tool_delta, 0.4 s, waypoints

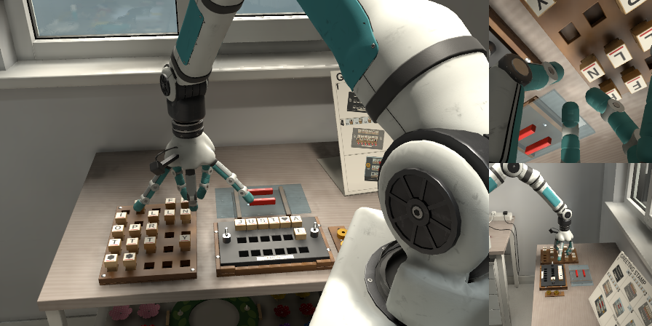R -109 530 818, 1 100 -1, -9 1 100, 31, tips 0 -24 147, 108 -35 133, 14 19 147, -14 19 147, -112 -36 129. Base. Camera 1350, 0 48 88, 100 1 0

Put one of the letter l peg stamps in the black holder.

R553518530500501500501t500500500i503499497m500500500r500499500l500500500 B500500500
